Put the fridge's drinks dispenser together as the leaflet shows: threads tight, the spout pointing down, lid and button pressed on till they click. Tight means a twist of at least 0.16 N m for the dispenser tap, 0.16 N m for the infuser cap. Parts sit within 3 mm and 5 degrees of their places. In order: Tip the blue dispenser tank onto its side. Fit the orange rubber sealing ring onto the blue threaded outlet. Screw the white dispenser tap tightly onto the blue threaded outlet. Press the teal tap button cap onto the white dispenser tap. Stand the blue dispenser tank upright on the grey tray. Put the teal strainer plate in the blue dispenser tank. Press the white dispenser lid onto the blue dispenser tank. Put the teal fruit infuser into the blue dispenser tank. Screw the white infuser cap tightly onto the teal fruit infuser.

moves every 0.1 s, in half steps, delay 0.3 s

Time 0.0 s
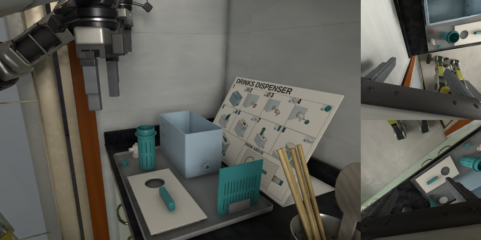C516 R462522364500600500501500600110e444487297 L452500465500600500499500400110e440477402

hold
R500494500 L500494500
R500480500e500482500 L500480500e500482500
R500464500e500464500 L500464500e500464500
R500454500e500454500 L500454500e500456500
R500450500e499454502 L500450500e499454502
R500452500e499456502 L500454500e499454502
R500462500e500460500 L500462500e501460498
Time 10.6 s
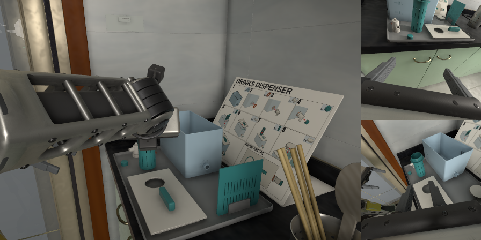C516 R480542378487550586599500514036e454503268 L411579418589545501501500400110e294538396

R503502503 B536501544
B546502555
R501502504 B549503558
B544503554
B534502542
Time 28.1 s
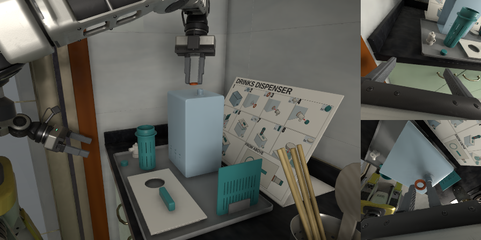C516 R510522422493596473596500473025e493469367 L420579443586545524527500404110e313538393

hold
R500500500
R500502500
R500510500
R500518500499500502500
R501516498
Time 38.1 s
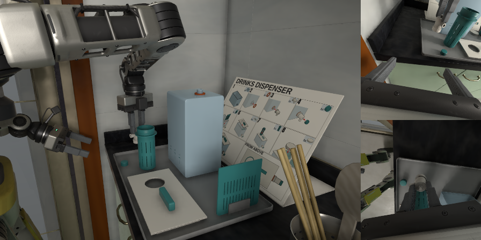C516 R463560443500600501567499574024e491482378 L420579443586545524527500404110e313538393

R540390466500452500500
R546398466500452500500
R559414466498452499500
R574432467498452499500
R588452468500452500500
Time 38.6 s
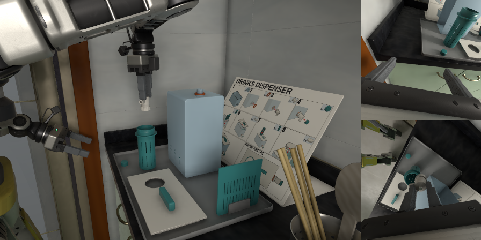C516 R474529434500600501527499596024e495469363 L420579443586545524527500404110e313538393

R603470469500452500500
R608484471498454499500
R605490474498456499500
R580494480500468500500
R550498486501480498500
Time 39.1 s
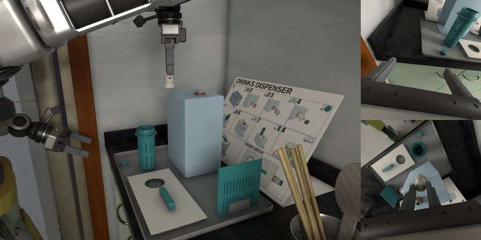C516 R497514425499600500482499598024e499470352 L420579443586545524527500404110e313538393

R524500494499490497500
hold
hold
hold
R499502502
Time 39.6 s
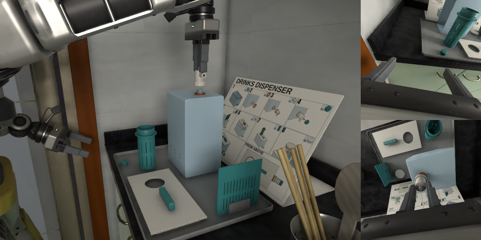C516 R513513420500600500461500592024e500472351 L420579443586545524527500404110e313538393

R501504503
R501508503502500501500
R501512503
R501514503
R502516501
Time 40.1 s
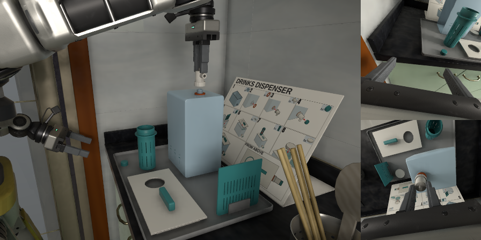C516 R513514421500600500461500592024e500472351 L420579443586545524527500404110e313538393

R500512500e499496497
R500508500500504500500e499496497
R500504500500526500500
R500504500500554500500
R500504500502582501500
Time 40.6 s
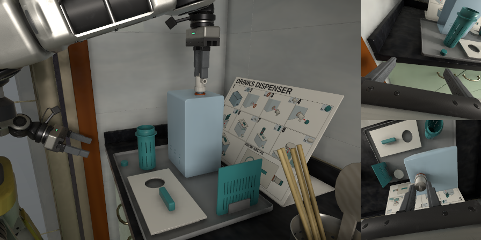C516 R513517421500600500463500593024e500472351 L420579443586545524527500404110e313538392

R500504500502600501500
R500504500502608501500
R499504502502610501500e497488497
R499504502502610501500
R499504502500610500500
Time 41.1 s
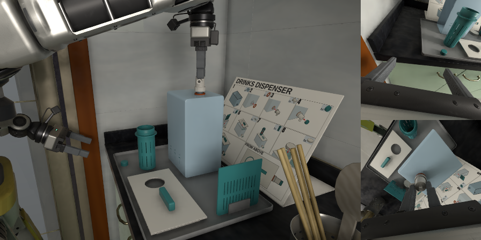C516 R513517421500600500538500593024e500471350 L420579443586545524527500404110e313538393

R500504500500610500500
R501504503502610501500e494486498
R501504503502610501500
R502504501500610500500
R501504498499610502500
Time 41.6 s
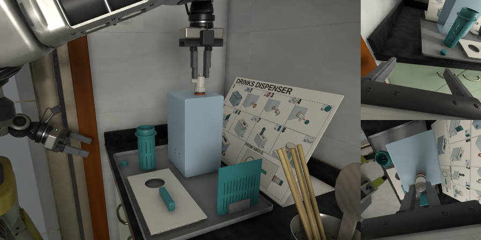C516 R512517421500600501599500515024e498468350 L420579443586545524527500404110e313538392

R501504498499610502500
R502504501499610502500
R502504501499610502500e492482504
R503504499499610502500
R501504498500610500500
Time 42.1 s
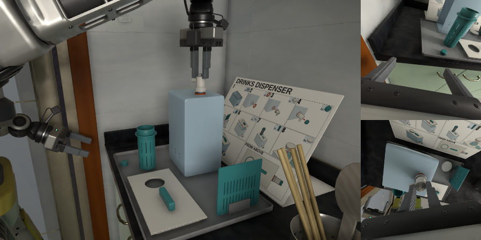C516 R512517421500600501563501422024e497465350 L420579443586545524527500404110e313538392

R501506498498608499500
R502506501497608501500
R502506501499610502500
R501506498499610502500e487480506
R501506498499610502500
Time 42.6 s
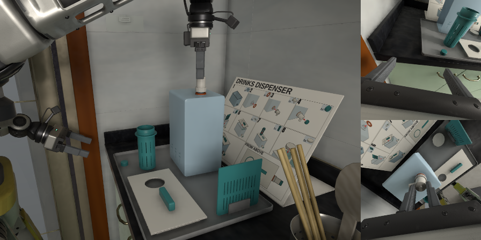C516 R512517421500600501466501406024e495460351 L420579443586545524527500404110e313538393

R501504498497606501500
R501504498497586501500
R501502498500562500500
R501502498500534500500
hold
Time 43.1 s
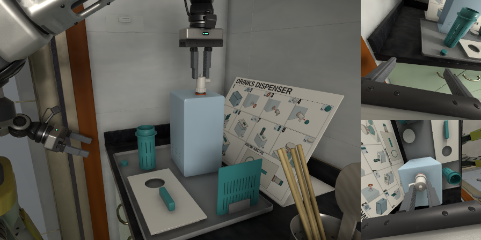C516 R513517421500600500403500475024e492456352 L420579443586545524527500404110e313538392

R498502499
hold
hold
R500502500500500500540
R500502500500500500540
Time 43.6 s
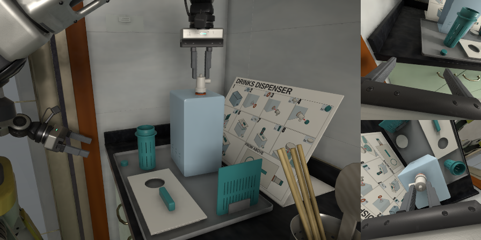C516 R513517421500600501401500490024e491455352 L420579443586545524527500404110e313538392

R501502498500498500525
R503504499
R503504499499496502500
R503510499499472502500
R503516499500444500500
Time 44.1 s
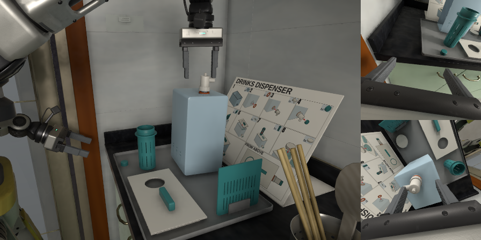C516 R512517421501600501401501489066e491455352 L420579443586545524527500404110e313538392

R500524500498416499500
R499532502497396501500
R501538503497388503500
R501544504496386505500
R500544506494384506500e514532507
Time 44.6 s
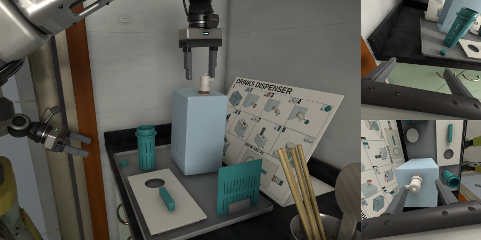C516 R513517421503600502423503436065e493458351 L419579443586545524527500404110e313538393

R501542504492384504500e512528509
R501542503492384504500e512530509
R497542501490384503500
R494542500489384502500
R490542498487384502500
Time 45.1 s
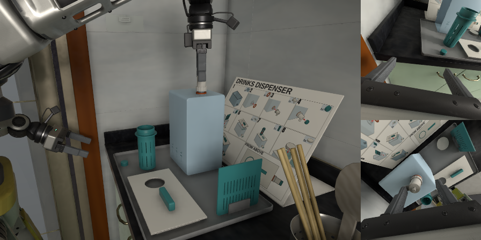C516 R513518421503600505518505402065e496462349 L419579443586545524527500404110e313538393

R493542495487384500500
R496544494488384498500
R498544495487384495500
R500546494488386493500e504518512
R505548491489386494500e505520508
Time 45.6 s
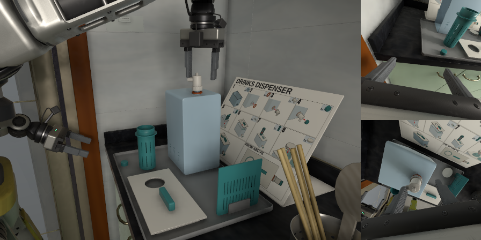C516 R513517422499600506595503468066e499468349 L419579443586545524527500404110e313538392

R509548488492386493500e508522503
R508550490493384491500
R506550494495384492500
R506552496496386492500
R507552498500390494500
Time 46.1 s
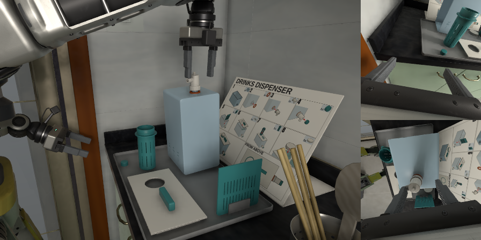C516 R512517422497600502574500568065e499470350 L419579443586545524527500404110e313538392

R504550499501410496500
R502548501503434499460
R501546503504464499460
R503546503506488500460
R514548503506498500469
